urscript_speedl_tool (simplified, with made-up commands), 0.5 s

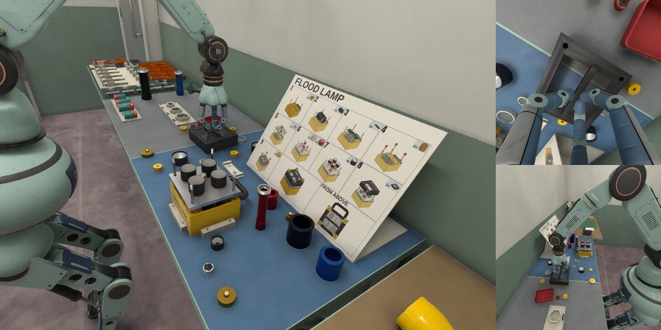R -95 398 857, 0 100 1, 83 0 56, 7, tips 0 -15 147, 9 6 145, -5 6 146. Base. Camera 459, 3 53 84, 100 -5 0

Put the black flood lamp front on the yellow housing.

speedl(in_tool([-0.105, -0.070, -0.167, 0.03, 0.00, 0.04]), a=5)
rq_move(255)
set_thumb([0.000, 0.002, -0.002])
set_index([-0.001, -0.001, -0.002])
set_middle([0.002, -0.002, -0.002])
set_base([0.000, 0.000, 0.000])
